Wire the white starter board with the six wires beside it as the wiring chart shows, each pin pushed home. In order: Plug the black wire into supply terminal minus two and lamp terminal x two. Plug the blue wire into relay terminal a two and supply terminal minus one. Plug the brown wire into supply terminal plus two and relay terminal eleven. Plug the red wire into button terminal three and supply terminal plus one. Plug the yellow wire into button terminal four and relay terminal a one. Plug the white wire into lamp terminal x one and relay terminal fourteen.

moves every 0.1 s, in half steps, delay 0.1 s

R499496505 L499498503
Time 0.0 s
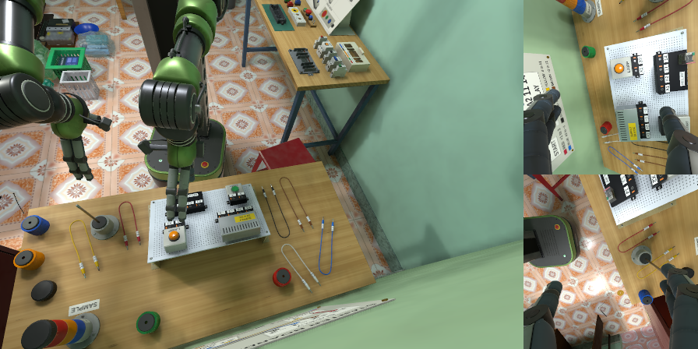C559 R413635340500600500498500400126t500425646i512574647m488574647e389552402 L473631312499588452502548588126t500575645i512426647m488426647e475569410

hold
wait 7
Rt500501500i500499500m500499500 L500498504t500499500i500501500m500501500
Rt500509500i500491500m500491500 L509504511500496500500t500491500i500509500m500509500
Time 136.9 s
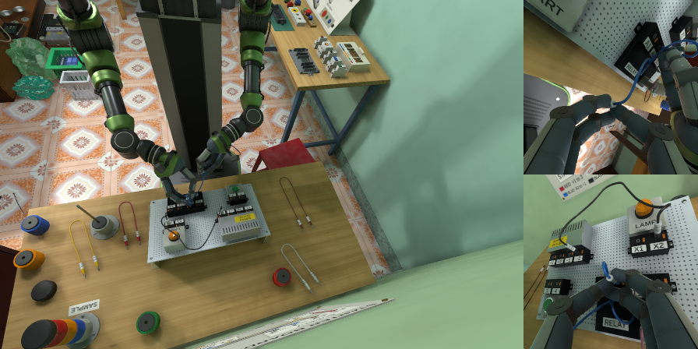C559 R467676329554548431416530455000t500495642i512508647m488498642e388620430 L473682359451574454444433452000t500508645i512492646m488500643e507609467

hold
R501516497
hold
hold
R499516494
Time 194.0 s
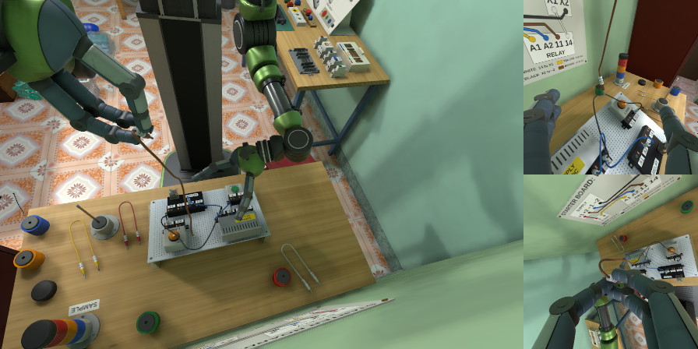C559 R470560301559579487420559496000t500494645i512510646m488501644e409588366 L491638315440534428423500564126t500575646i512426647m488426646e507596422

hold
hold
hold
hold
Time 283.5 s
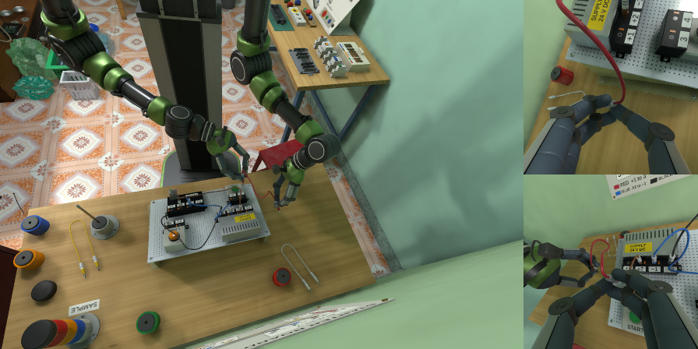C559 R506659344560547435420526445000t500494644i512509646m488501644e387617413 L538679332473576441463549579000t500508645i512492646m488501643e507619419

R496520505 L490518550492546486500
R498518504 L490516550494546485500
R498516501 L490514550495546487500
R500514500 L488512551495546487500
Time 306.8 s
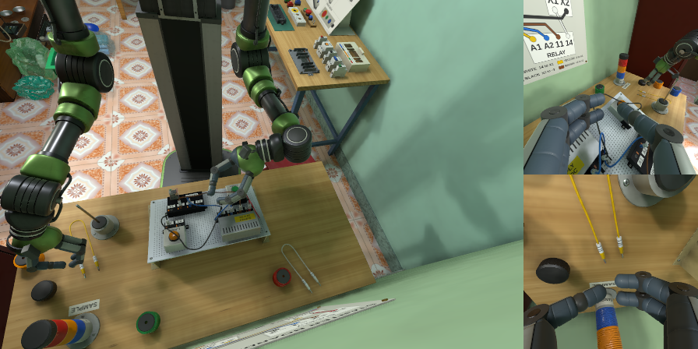C559 R399682280530590469590484540011t500486627i512514629m488513629e400618390 L491638315440535428423500564016t500517646i512484646m488484647e506618425

R489560509503514489500i500502501m500502501
R494548506t500499500
R498530504501504497500
R499514503
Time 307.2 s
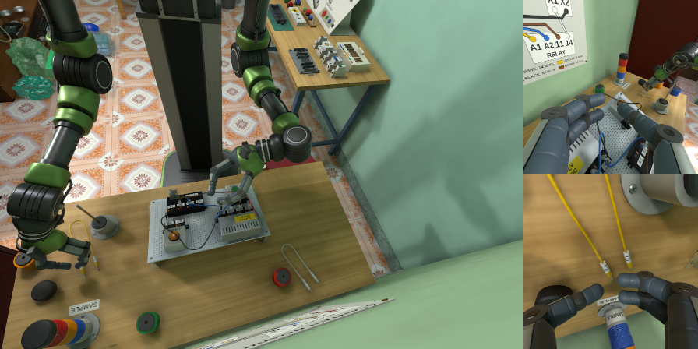C559 R397692281534589468592477532016t500483630i512516631m488516631e399617389 L491638315440535428423500564016t500517646i512484646m488484647e506618425

hold
hold
hold
R500502500
R500506500
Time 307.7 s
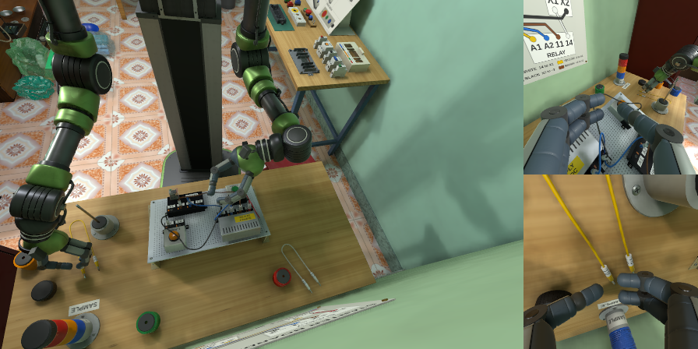C559 R397693281534588468592477532016t500483629i512516631m488516631e399617388 L491638315440535428423500564016t500517646i512484646m488484647e506618425

R500510500500498500500
R501512502
R501514502
R501514502
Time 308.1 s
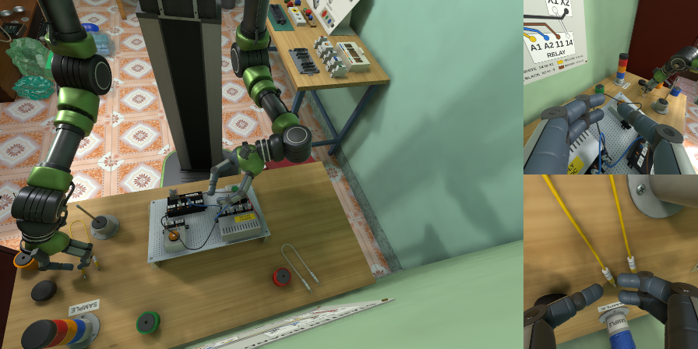C559 R397695281534588468592477533016t500483629i512516631m488516631e399617388 L491638315440535428423500564016t500517646i512484646m488484647e506618425

R499514503
R499514503
R499512503
hold
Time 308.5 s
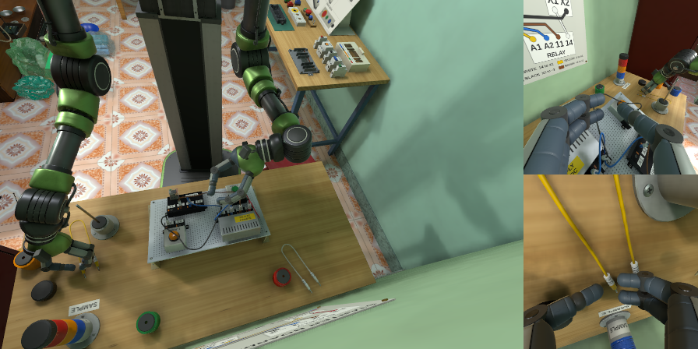C559 R397697281534588468592477533016t500483629i512516631m488516631e399617387 L491638315440535428423500564016t500517646i512484646m488484647e506618425

R501506502
hold
R501504502
R501506502
R501508502
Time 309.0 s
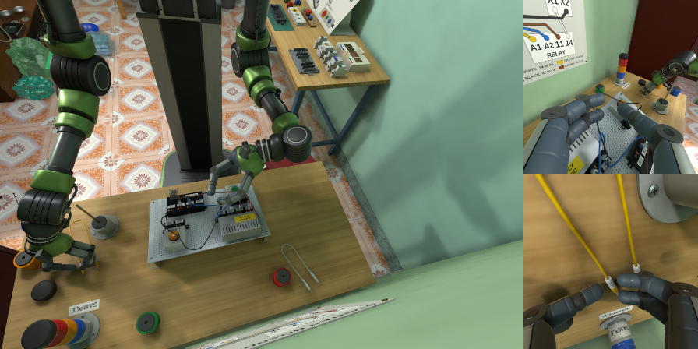C559 R397698281534588468592477533016t500483629i512516631m488516631e399617386 L491638315440535428423500564016t500517646i512484646m488484647e506618425

R501498502500500500500t500499501
Rt500499502
hold
Rt500499502
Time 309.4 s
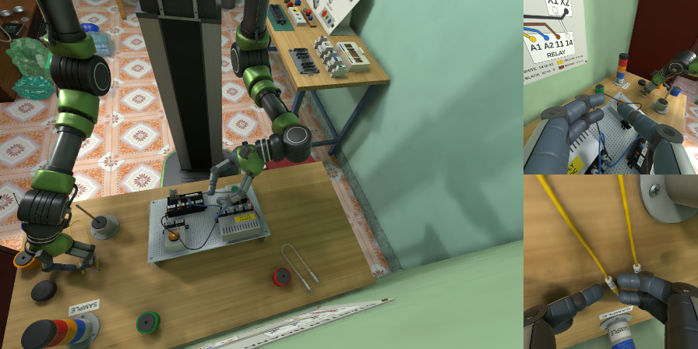C559 R397698281534589468592477533015t500483629i512516631m488516631e399617386 L491638315440535428423500564016t500517646i512484646m488484647e506618425

hold
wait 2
Rt500504501i500496500m500496500
R501502502t500505500i500495500m500495500
Rt500506500i500495500m500495500
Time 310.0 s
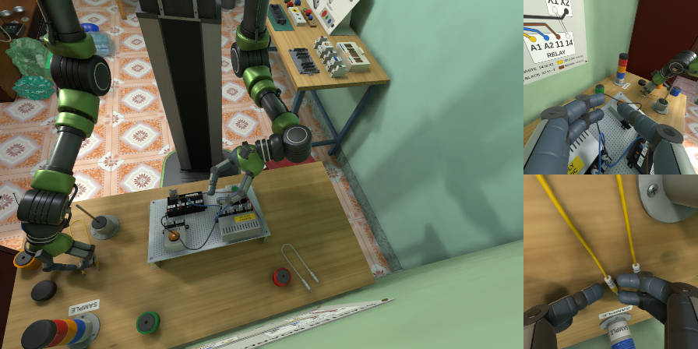C559 R397698281534588468592477533012t500485630i512515631m488514631e399617386 L491638315440535428423500564016t500517646i512484646m488484647e506618425

Rt500506500i500495500m500495500
Rt500505500i500495500m500495500
Rt500505500i500495500m500495500
Ri500495500m500495500
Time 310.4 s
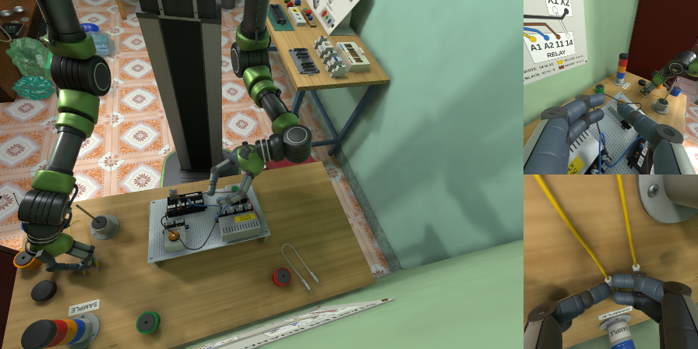C559 R397698281534588468592477533000t500492630i512509631m488508631e399617386 L491638315440535428423500564016t500517646i512484646m488484647e506618425

R498494501t500502499i500499499m500500499
R498488501t500503497i500498497m500500498
R498478501i500498497
R499468503t500503499i500496499m500499500
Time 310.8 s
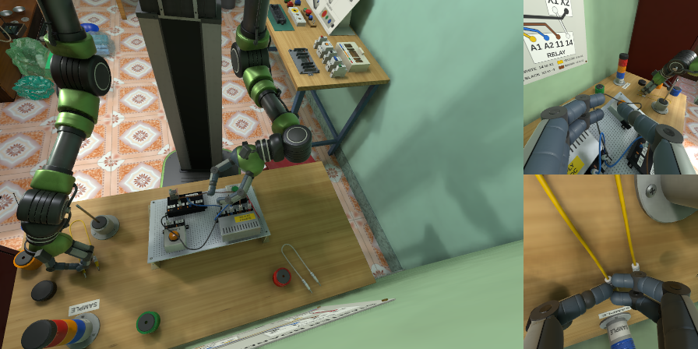C559 R397697281534588468592477533000t500494629i512509631m488506629e399617386 L491638315440535428423500564016t500517646i512484646m488484647e506618425

R499466503t500502500i500496499
R501468502
R500476500t500502499i500496498
hold
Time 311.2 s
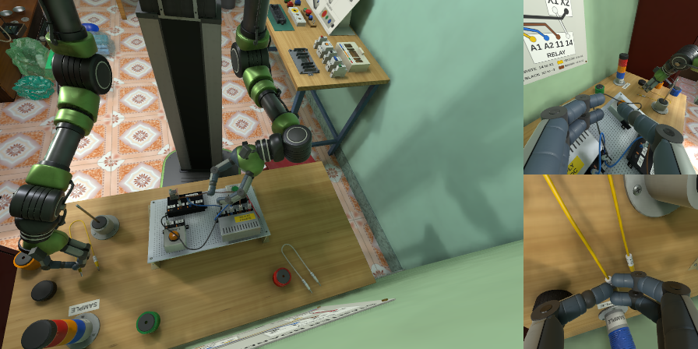C559 R397692281534588468592477533000t500494630i512509632m488506630e399617388 L491638315440535428423500564016t500517646i512484646m488484647e506618425

hold
hold
hold
R501482502495498503500
R501464502490496506500
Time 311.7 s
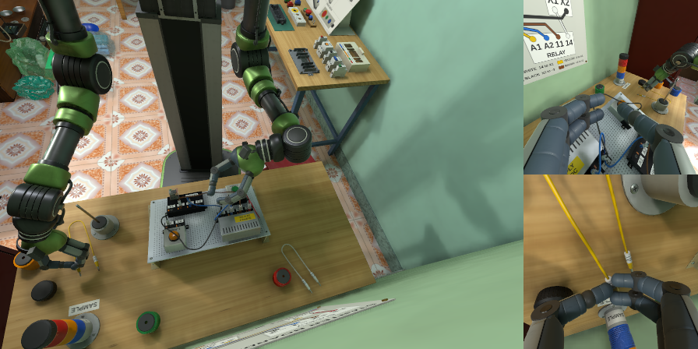C559 R397691281534588468592477533000t500494630i512509632m488506630e399617388 L491638315440535428423500564016t500517646i512484646m488484647e506618425

R499442503480494509500
R500428504471492514500
R500418504463490517500
R501416506457486518500
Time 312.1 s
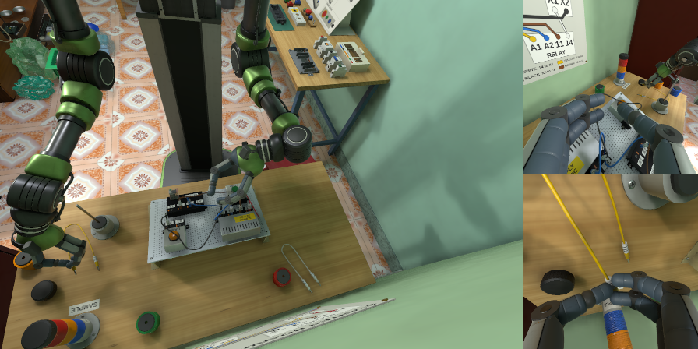C559 R397684281531587461592484537000t500494630i512509632m488506630e400618394 L491638315440535428423500564016t500517646i512484646m488484647e506618425

R501414506456484516500
R501414506455484515500
R503412505454482513500t500503498i500495497
R503414505454482513500m500499499
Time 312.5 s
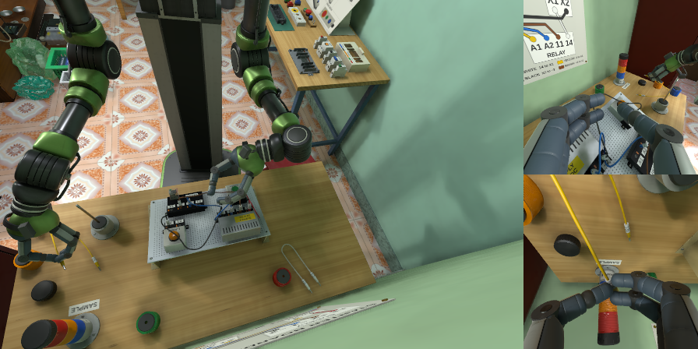C559 R397670281526578444589504546000t500494630i512509632m488506630e400619407 L491638315440534428423500564016t500517646i512484646m488484647e506618425

R500414504454480513500
R499414505454480513500
R498414504455478510500m500499500
R498414504455480510500t500502499
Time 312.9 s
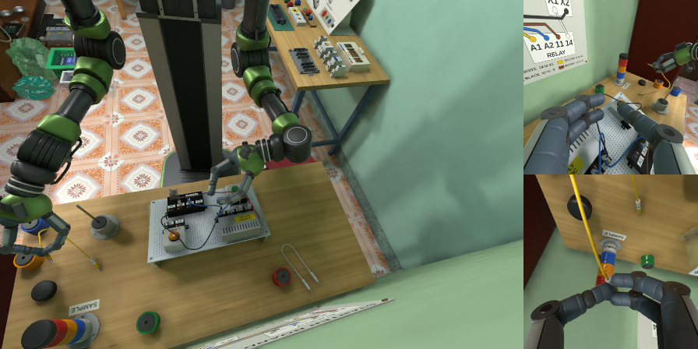C559 R397655281528564428582523552000t500494630i512509632m488505629e401618416 L491638315440535428423500564016t500517646i512484646m488484647e506618425

R497412502455480510500
R496414505453480511500
R498412504453480511500i500496498
R500414504454480513500
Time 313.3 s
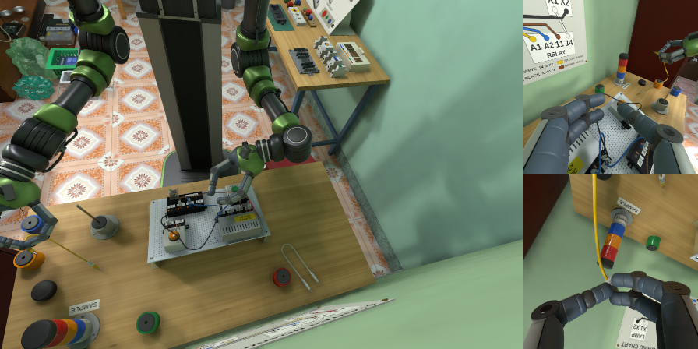C559 R397641281533546418574541553000t500494630i512509631m488505630e402617422 L491638315440535428423500564016t500517646i512484646m488484647e506618425

R505416504456480512500
R510418506456478512500
R516420507456478512500
R521422508456476512500
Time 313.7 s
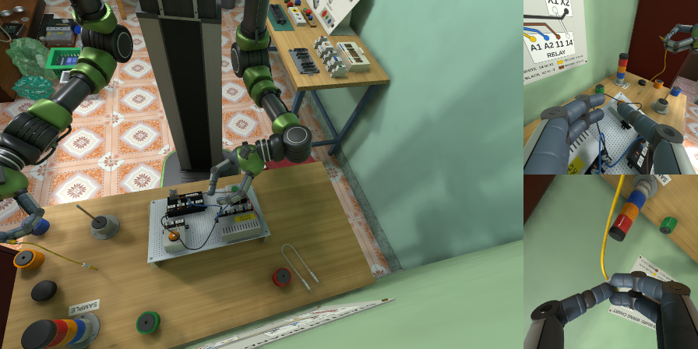C559 R398627281540528413564559548000t500494630i512509632m488505630e404617423 L491638315440535428423500564016t500517646i512484646m488484647e506618425

R527426510457476514500
R532428511459474513500
R539430512460472514500
R542430513460472514500
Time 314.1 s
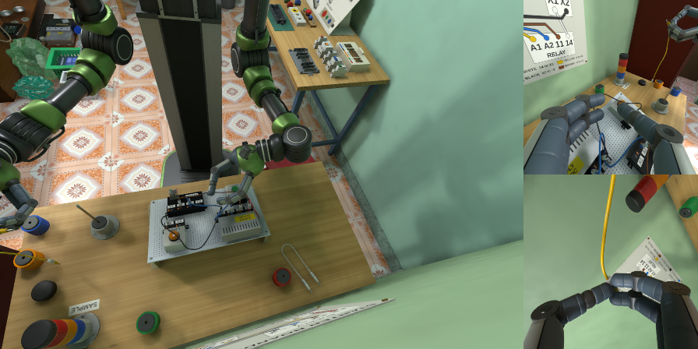C559 R402614282550510414553575540000t500494630i512509632m488505630e404617421 L491638315440535428423500564016t500517646i512484646m488484647e506618425

R546430512462470515500
R552432514463470517500
R555434514464468518500
R557436515464468518500
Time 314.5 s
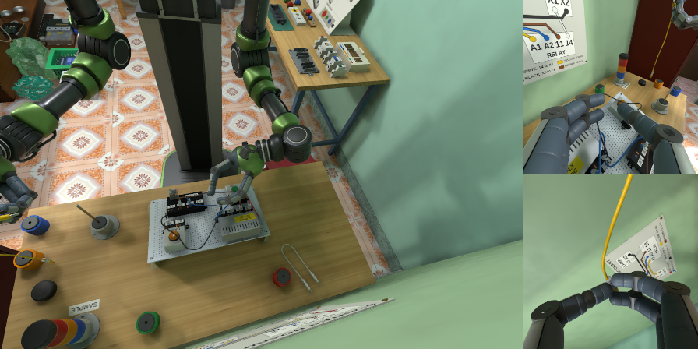C559 R410602284563498423540587530000t500494630i512509632m488505630e403618416 L491638315440535428423500564016t500517646i512484646m488484647e506618425

R557442515465468520500
R557448515467468519500
R560454516468466521500
R563460517468466521500
